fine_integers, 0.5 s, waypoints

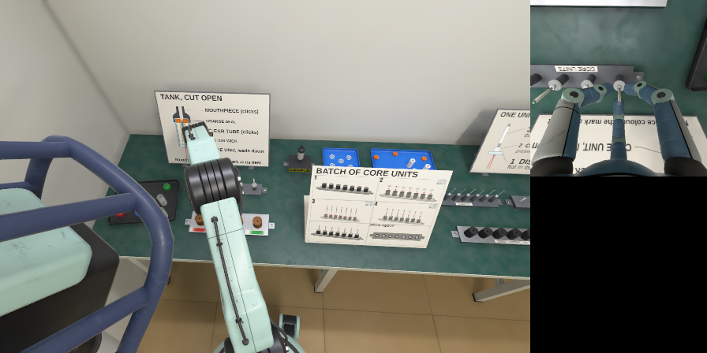R 536 224 68, -1 -1 -100, 49 87 -1, 19, tips 0 -18 147, 15 9 146, -15 9 146. Base. Camera -38 -29 996, 54 4 -84, 6 -100 -2
53561,22428,6820,-8007,-30331,127,1934,0,-1796,14662,1508,891,14630,-1512,887,14631,0,0,0

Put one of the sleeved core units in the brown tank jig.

53567,22432,6833,-8007,-30333,125,86,0,-757,14668,730,385,14646,-734,382,14647,-10,20,0
